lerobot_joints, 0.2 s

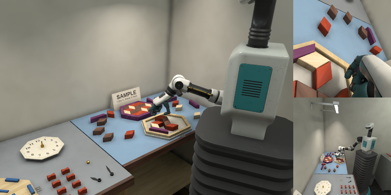R joints -2 35 113 46 -72 -16, 420 -322 58, -2 -1 -100, 88 48 -3, 28, tips 16 17 107, 16 77 107, 7 44 74, -10 40 66, -21 39 59. Torso joints 446. Base. Camera 11 919 730, 34 -85 -39, -93 -38 2
{"j1.pos": -2.4, "j2.pos": 35.1, "j3.pos": 112.6, "j4.pos": 45.9, "j5.pos": -71.6, "j6.pos": -15.7, "grip.pos": 30, "thumb_x.pos": 16.0, "thumb_y.pos": 16.9, "thumb_z.pos": 106.6, "index_x.pos": 16.1, "index_y.pos": 76.9, "index_z.pos": 107.1, "middle_x.pos": 6.6, "middle_y.pos": 43.5, "middle_z.pos": 73.9, "ring_x.pos": -9.6, "ring_y.pos": 40.3, "ring_z.pos": 65.9, "little_x.pos": -21.4, "little_y.pos": 39.2, "little_z.pos": 59.3, "t1.pos": 445.7, "forward.pos": 0.0, "left.pos": 0.0, "turn_left.pos": 0.0}

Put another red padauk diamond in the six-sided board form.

{"j1.pos": -4.3, "j2.pos": 46.4, "j3.pos": 107.5, "j4.pos": 54.8, "j5.pos": -62.7, "j6.pos": -13.8, "grip.pos": 30, "thumb_x.pos": 15.9, "thumb_y.pos": 17.0, "thumb_z.pos": 106.3, "index_x.pos": 16.1, "index_y.pos": 76.9, "index_z.pos": 107.0, "middle_x.pos": 6.6, "middle_y.pos": 43.5, "middle_z.pos": 74.0, "ring_x.pos": -9.6, "ring_y.pos": 40.3, "ring_z.pos": 65.9, "little_x.pos": -21.3, "little_y.pos": 39.3, "little_z.pos": 58.9, "t1.pos": 445.7, "forward.pos": 0.0, "left.pos": -0.1, "turn_left.pos": 0.0}
